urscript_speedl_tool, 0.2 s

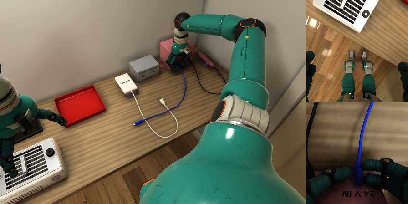R 125 689 803, 1 100 -2, -85 0 -53, 16, tips 0 -16 130, 12 17 130, -12 18 131. L -271 443 243, 0 100 0, 54 0 84, 126, tips 0 75 145, 12 -74 147, -12 -74 147. Base. Camera 1503, 0 77 64, 100 0 0

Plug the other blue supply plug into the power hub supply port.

speedl(in_tool([0.000, 0.000, 0.000, 0.00, 0.00, 0.00]), a=5) # right
rq_move(199) # right
set_thumb([0.000, 0.009, -0.005]) # right
set_index([0.000, -0.006, 0.000]) # right
set_middle([0.000, 0.010, -0.005]) # right
speedl(in_tool([0.000, 0.000, 0.000, 0.00, 0.00, 0.00]), a=5) # left
rq_move(0) # left
set_thumb([0.000, 0.000, 0.000]) # left
set_index([0.000, 0.000, 0.000]) # left
set_middle([0.000, 0.000, 0.000]) # left
set_base([0.000, 0.000, 0.00])
